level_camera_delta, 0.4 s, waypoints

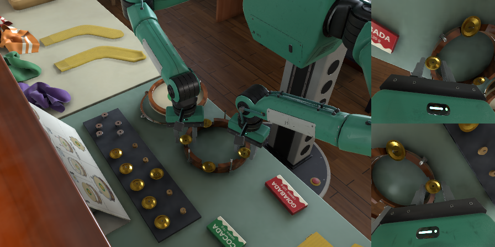R -12 833 766, 1 100 -1, -100 1 -1, 42. L 168 832 709, 0 100 2, -81 -1 58, 42. Base. Camera 877, -1 71 71, 100 1 0

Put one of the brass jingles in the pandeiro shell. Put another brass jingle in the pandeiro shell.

R500510500500500500492 L500510500499501500492 B500500500
